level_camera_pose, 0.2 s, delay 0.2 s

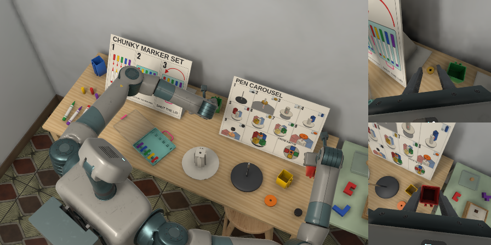R 455 1574 811, 6 92 39, 99 0 -14, 51. L 0 1714 1218, -14 74 66, 98 0 21, 48. Base. Camera 1775, -3 84 54, 100 4 0
R614893453506592539599500486051 L500929554486574566598500521048 B500500500

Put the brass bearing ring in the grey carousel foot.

R614893453506592539599500486041 L500930556
